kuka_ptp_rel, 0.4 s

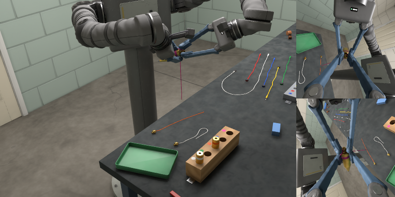R joints 93 8 -70 40 -110 147 -85, 556 6 1167, -57 53 -63, 72 -3 -69, 17. L joints 115 19 -135 57 -130 -107 158, 574 30 1184, -43 -80 -41, -73 4 68, 12. Camera 1484 -338 1594, -83 21 -52, 28 96 -8

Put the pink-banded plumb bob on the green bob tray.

R: GRIP(0.0)
L: PTP_REL {A1 -0.04, A2 0.02, A3 0.04, A4 -0.07, A5 0.10, A6 -0.18, A7 0.23}
L: GRIP(7.8)
